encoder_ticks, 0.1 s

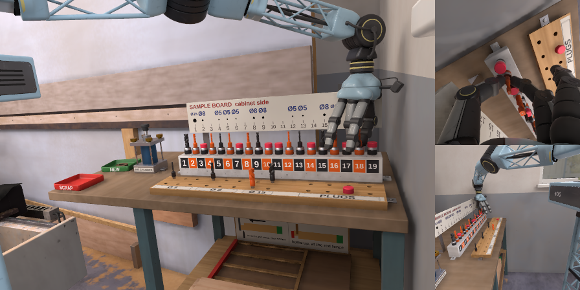R joints 48 84 -47 38 48 74 149, 490 -804 114, -5 5 -100, -70 71 7, 7, tips 0 -16 175, 30 95 176, 0 14 178, -30 96 176. Torso joints 676. Base. Camera -398 -556 311, 97 16 -20, 14 -98 -10
2596,3002,1515,2484,2597,2886,3745,7,0,-16,175,30,95,176,0,14,178,-30,96,176,676,0,0,2048

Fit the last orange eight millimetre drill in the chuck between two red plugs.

2597,3003,1516,2482,2597,2886,3745,0,0,-17,175,30,96,176,0,14,179,-30,96,176,676,0,0,2048
